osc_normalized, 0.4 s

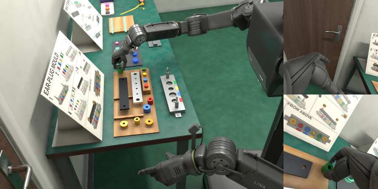R 646 -300 42, 2 7 -100, 97 -24 0, 12, tips 13 22 105, 13 57 105, 5 37 58, -8 34 52, -18 34 47. L 500 331 155, 43 -61 -67, -82 -57 0, 61, tips 13 11 103, 13 -89 104, 5 -37 63, -9 -34 56, -18 -33 50. Base. Camera 494 777 812, 4 -75 -66, -100 1 -7

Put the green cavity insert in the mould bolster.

[-0.003, 0.004, 0.176, 0.000, 0.000, 0.000, 1.00, 0.000, 0.000, 0.000, -0.001, -0.006, -0.006, 0.001, 0.000, -0.019, 0.001, 0.000, -0.020, -0.004, -0.002, -0.018, 0.000, 0.000, 0.000, 0.000, 0.000, 0.000, -0.50, 0.000, 0.000, 0.000, 0.000, 0.000, 0.000, 0.000, 0.000, 0.000, 0.000, 0.000, 0.000, 0.000, 0.000, 0.000, 0.000, 0.000, 0.000]
